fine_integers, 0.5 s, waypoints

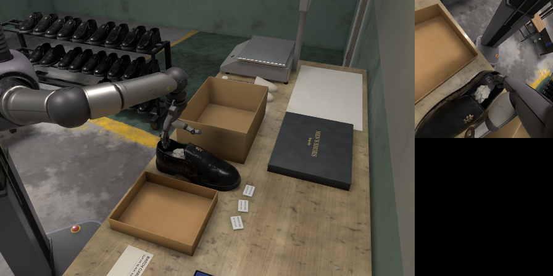R 489 -330 124, 41 -42 -81, -57 57 -59, 81, tips 13 -31 89, 18 110 90, 3 111 91, -11 111 87. Camera 211 -1091 750, 34 72 -60, 91 -42 1
48923,-32997,12352,-10605,25734,-8396,8060,1281,-3101,8888,1797,11036,8967,308,11058,9122,-1078,11104,8739

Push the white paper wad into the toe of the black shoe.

50373,-34424,10167,-9939,23877,-11182,8060,1261,-3124,8897,1796,11017,8985,315,11067,9114,-1070,11107,8732
